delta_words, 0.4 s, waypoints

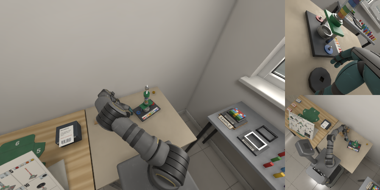R -116 713 476, 4 100 2, 99 -3 -16, 65, tips 12 1 105, 18 78 106, 4 78 105. Base. Camera 749, 0 74 67, 100 0 0

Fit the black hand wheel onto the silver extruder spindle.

R down 23 cw 2 close 1t500500500i501501500m500500500 B500500500
